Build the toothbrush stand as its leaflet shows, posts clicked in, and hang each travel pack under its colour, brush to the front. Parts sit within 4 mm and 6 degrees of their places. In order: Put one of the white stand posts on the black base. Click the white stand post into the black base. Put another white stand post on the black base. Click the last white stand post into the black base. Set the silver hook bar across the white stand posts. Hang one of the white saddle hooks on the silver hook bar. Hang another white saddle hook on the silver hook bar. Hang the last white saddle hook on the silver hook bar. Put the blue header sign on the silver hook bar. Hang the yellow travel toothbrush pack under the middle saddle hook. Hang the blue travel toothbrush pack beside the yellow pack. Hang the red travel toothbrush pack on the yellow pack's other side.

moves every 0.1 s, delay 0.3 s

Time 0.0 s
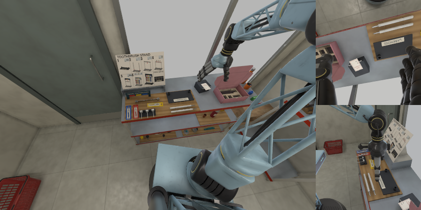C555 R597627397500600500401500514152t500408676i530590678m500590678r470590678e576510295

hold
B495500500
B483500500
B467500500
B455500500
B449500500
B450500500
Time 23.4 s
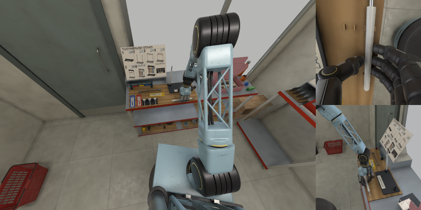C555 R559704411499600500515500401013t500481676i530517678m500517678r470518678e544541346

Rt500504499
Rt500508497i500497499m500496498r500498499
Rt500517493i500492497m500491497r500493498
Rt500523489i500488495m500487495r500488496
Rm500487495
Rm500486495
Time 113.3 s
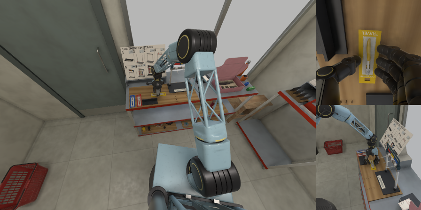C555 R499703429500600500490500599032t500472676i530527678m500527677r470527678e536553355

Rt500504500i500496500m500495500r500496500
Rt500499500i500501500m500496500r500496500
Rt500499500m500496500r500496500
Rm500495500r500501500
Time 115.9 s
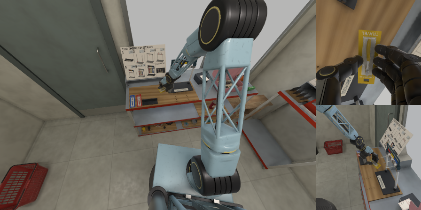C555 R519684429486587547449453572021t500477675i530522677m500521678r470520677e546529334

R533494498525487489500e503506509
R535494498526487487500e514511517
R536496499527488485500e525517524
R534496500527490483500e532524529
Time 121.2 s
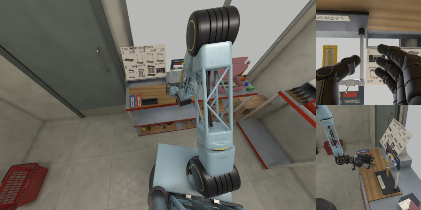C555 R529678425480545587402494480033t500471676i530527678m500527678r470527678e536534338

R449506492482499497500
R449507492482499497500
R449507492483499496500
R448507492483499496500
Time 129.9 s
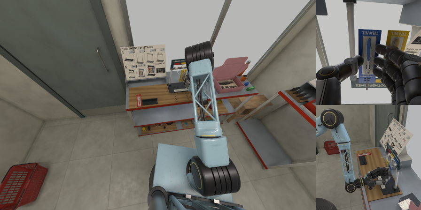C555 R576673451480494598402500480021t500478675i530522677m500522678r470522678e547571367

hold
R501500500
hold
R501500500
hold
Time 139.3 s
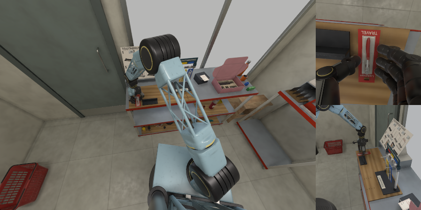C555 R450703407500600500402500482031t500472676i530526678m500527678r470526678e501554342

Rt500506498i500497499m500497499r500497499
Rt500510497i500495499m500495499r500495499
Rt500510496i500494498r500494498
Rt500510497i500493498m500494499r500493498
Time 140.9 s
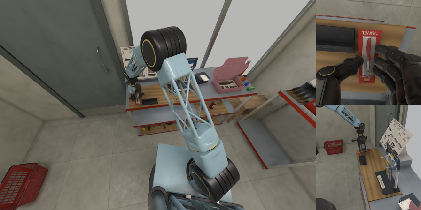C555 R452692408498600508402499482022t500477675i530522677m500522677r470522678e504546337

R541481508518500506500
R543486508518500505500
R545490509518501504500
R546493509517501504500
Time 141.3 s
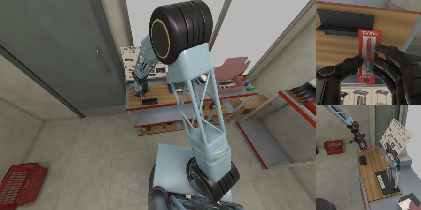C555 R466679411489594533402495480022t500477675i530522677m500522677r470522678e512530323

R547494509518501504500e486498487
R548496509518502503500e484503495
R548497509518502502500e485508503
R547499509518502502500
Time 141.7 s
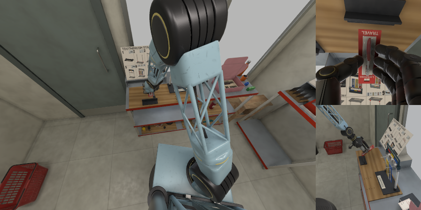C555 R488674416481579559402492479022t500477675i530522677m500522677r470522678e512523312

R548500509518503502500
R548501510518503502500
R547501510519502502500
R546502510520502501500
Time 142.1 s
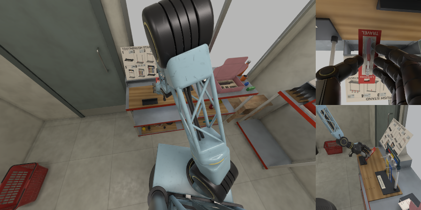C555 R508673420480560577402493480022t500477675i530522677m500522677r470522678e508527316

R545502510520502501500
R543502512521503501500
R541502513522503501500
R535502514522502501500
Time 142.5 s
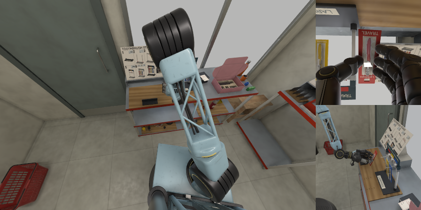C555 R528672424481536591402496482022t500477675i530522677m500522677r470522678e506540332

R529502516521501501500
R519502517517501501500
R510502517512501501500
R503501510507501501500
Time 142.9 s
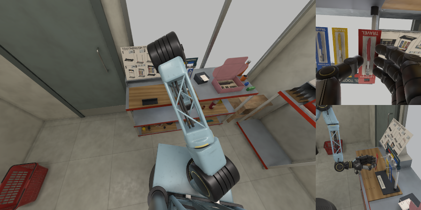C555 R542671429484510598401499484022t500477675i530522677m500522677r470522678e507556347

hold
hold
R500501500
R500501501
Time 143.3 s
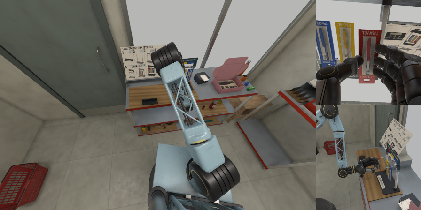C555 R546671435485495599401500485022t500477675i530522677m500522677r470522678e509569357

hold
hold
R500500501
hold
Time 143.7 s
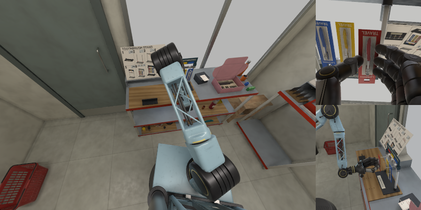C555 R546671435485495599401500485022t500477675i530522677m500522677r470522678e509569357

hold
hold
R500501505500496499500
R501501510500493499500
R501502513500495499500
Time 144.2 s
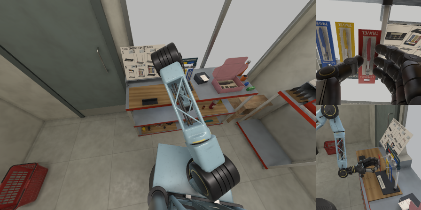C555 R546671435485495599401500485022t500477675i530522677m500522677r470522678e509569357

R499502513
R498502514
R498502514
R499502512
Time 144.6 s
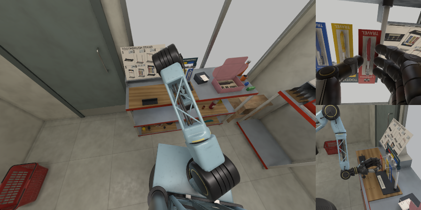C555 R546672440478495597402501478022t500477675i530522677m500522677r470522678e511572359

R499501509
R499501505
R500500502
hold
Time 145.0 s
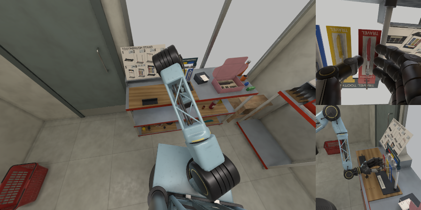C555 R545673445478495598402501478022t500477675i530522677m500522677r470522678e511573360

hold
Rt500508498i500495499m500494498
hold
R500500499
hold
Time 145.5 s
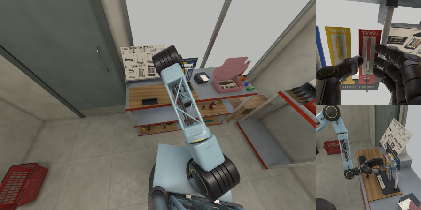C555 R545673446478495598402501478022t500477675i530522677m500522677r470522678e511573360

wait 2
Rt500505498i500498499m500497499r500497499
Rt500500499i500499500m500499500r500499500
Rt500499500i500501500m500501500r500501500
hold
Rt500499500i500502500m500502500r500502500
Rr500502500
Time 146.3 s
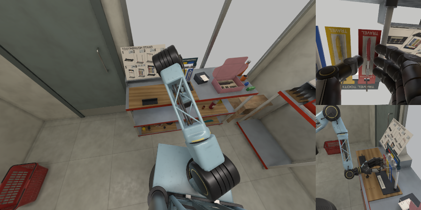C555 R545673446478495598402501479023t500476675i530522678m500522677r470522678e511573360

Rt500497500i500503500m500503500r500503500
Ri500502500m500502500
Rt500497500i500502500r500502500
Rm500501500
R502500494
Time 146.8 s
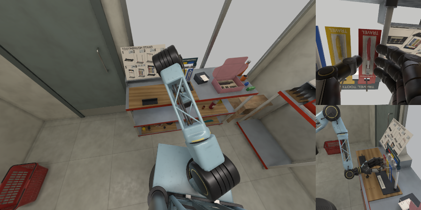C555 R545673446478495598402501479027t500474675i530525678m500524677r470525678e511573360

R504500483
R506497472t500496500i500504500m500504500r500504500
R508491464t500492500i500508500m500508500r500507500
R509485461t500489500i500510500m500510500r500510500
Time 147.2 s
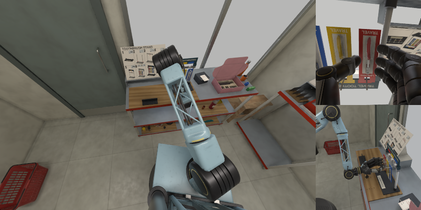C555 R546673443479496598402501479031t500472675i530526678m500526678r470526678e511573360

R509480461t500488500i500511500m500511500r500511500
R507482467t500488500i500511500m500512500r500512500
R505486476t500490500i500510500m500510500r500510500
R503492486
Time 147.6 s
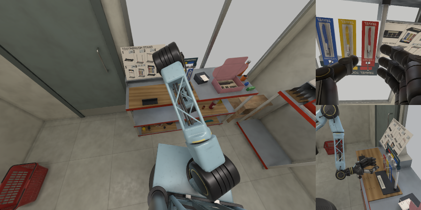C555 R549669428479496598402501479047t500464676i530534678m500534678r470534678e511569358

R501496494i500503500r500503500
hold
hold
hold
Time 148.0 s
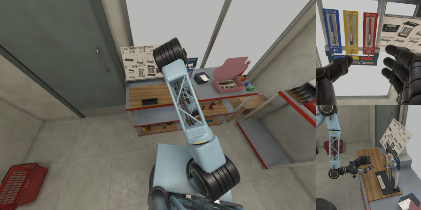C555 R551663419479496598402501479069t500453676i530545678m500545678r470545678e512564355

hold
hold
hold
hold
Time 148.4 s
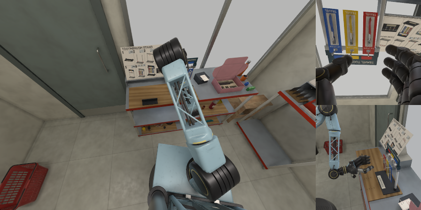C555 R551663419478495598402501479070t500452676i530545678m500545678r470545678e512564355

hold
hold
hold
hold
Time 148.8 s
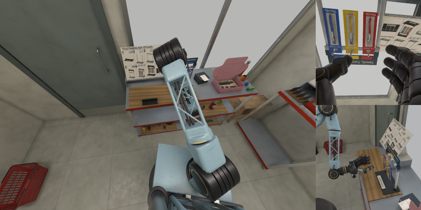C555 R551663419478495598402501479070t500452676i530545678m500545678r470545678e512564355

done
